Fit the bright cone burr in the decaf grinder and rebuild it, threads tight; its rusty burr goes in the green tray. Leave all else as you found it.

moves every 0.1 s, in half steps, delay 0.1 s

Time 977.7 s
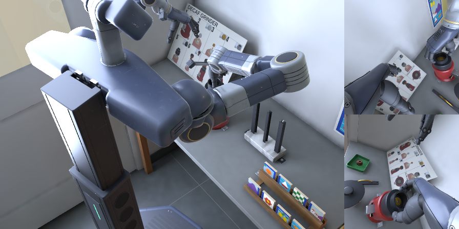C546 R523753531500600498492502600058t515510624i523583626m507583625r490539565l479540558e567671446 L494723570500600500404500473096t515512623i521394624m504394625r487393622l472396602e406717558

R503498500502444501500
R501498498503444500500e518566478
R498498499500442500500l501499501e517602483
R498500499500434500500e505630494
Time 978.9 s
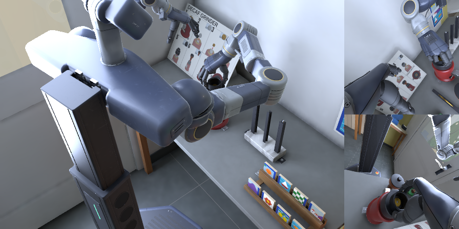C546 R523753532499600500408499461052t516512625i523579626m507579625r490540566l479539560e556699469 L494723570500600500404500473096t515512623i521394624m504394625r487393622l472396602e406717558

R498498499500458497500t500504500m500498500
R500496497500488497500t500519497i499491498m500493498r500500498l500501498
Rt501533492i499485497m499486496r500500497l500500497
Rt501538489i499482496m499484495r500500497
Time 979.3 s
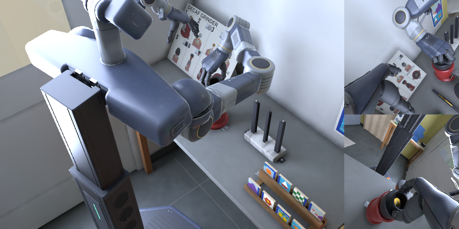C546 R523753532500600500413500451048t516515624i524578625m506578625r490540564l479539557e552696473 L494723570500600500404500473096t515512623i521394624m504394625r487393622l472396602e405717558

R500498497501520498500t502539489i498480496m500482495r500500497l501500497
R498498496501558498500t502538489m500481495r500500497
R498498496500588500500r500500497l501501498
R500498497500598500500r500500497l500500498e554518415
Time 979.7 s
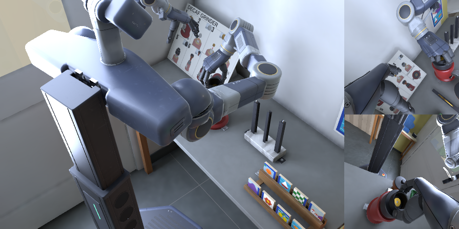C546 R523753532501600499400501496048t515515625i524577625m506578625r490540560l479540554e559699464 L494723570500600500404500473096t515512623i521394624m504394625r487393622l472396602e405717558

R500498497500600500500
R500498497502600501500m500482495r500501497l500500498e542500413
R500498497502598501500
R500498497500590500500
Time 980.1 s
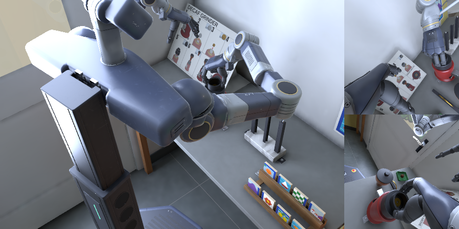C546 R523753532500600499418500557048t514515625i524577625m506578625r491541557l479540552e568700446 L494723570500600500404500473096t515512623i521394624m504394625r487393622l472396602e405717558

R500498497500584500500t505538488r499501499l500501499e519456461
R500498497501578498500
R500498497501574498500e506470489
R500498497500574500500t507538489m499481494r500502499l500501499e497522500
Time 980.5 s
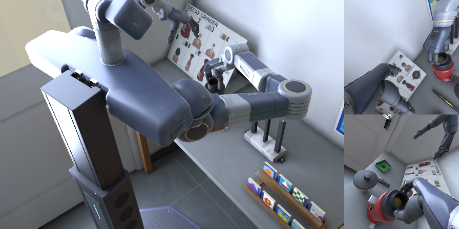C546 R523753532500600500463500593048t511515624i524577625m507579625r490541557l478541551e571691440 L494723570500600500404500473096t515512623i521394624m504394625r487393622l472396602e406717558

R501498498500580500500e487572510
R503496500498586499500t512538489m499480494e477588525
R506496499498580499500
R508496499500570497500t522537489m498478493
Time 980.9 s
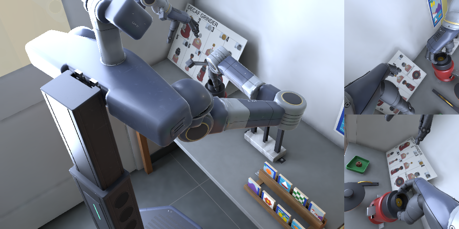C546 R523753532499600500519500598046t502517623i526576625m508579625r490543556l478542551e567706443 L494723570500600500404500473096t515512623i521394624m504394625r487393622l472396602e406717558

R501496496500562497500t524537489
R504496495498560499500t525538489
R504496495500540500500
R498498496500518500500t526538488i494480495
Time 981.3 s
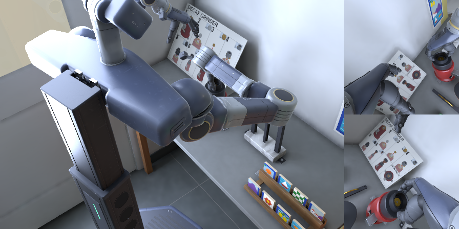C546 R523752532499600501552500586047t508516624i526576625m508579625r490543556l478542551e564709451 L494724570500600500404500473096t515512623i521394624m504394625r487393622l472396602e406717558

hold
hold
R504498495498506499500t517532492i496484497m498483496
R504496495t508512499i498494499m499493499
R501496496t500499500i501500500m500501500
